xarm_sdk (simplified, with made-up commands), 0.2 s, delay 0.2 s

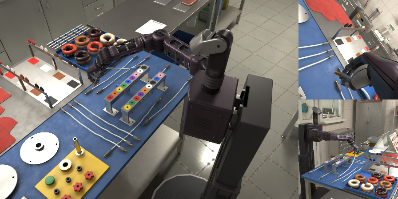R 634 -166 158, -5 -8 -100, 100 5 -5, 10, tips 12 28 105, 20 50 106, 5 52 105, -9 36 47, -18 36 43. Base. Camera 34 675 1077, 23 -64 -73, -94 -34 0
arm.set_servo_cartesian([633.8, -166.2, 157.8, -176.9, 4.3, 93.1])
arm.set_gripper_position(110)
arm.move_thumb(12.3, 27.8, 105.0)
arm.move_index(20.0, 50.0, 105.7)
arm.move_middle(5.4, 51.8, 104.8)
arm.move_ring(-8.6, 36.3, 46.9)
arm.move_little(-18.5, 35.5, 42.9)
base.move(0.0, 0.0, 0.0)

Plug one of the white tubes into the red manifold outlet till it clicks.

arm.set_servo_cartesian([633.2, -167.7, 157.8, -177.0, 4.3, 93.2])
arm.set_gripper_position(0)
arm.move_thumb(15.9, 47.9, 97.8)
arm.move_index(17.8, 38.2, 101.0)
arm.move_middle(5.3, 44.5, 101.5)
arm.move_ring(-8.7, 35.8, 46.3)
arm.move_little(-18.0, 35.1, 42.9)
base.move(-22.8, -84.9, 7.9)
